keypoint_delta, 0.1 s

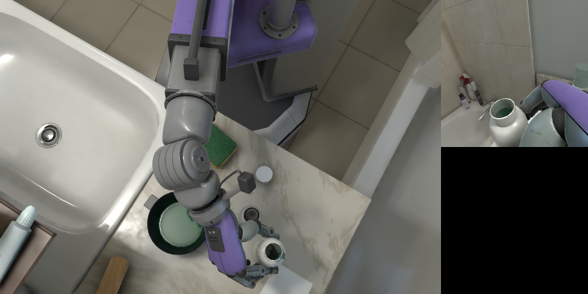R 74 748 6, 72 69 -9, -15 3 -99, 36, tips 15 16 123, 22 66 123, 4 69 122, -12 67 119, -27 63 108. Camera 911, -1 97 25, 100 1 0

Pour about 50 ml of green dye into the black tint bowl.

R555517503503496476504495506t504537487i499481495m500494498r500497499l500501500
